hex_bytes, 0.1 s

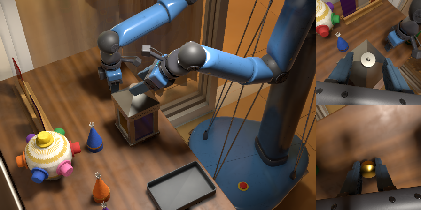R -159 1206 1149, 0 100 0, 28 0 -96, 29. L -59 1003 985, -66 71 25, 35 0 94, 59. Base. Camera 1233, 0 75 67, 100 0 0

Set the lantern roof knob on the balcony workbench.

803801824800800800FFF7F68018558008008005F5800800800
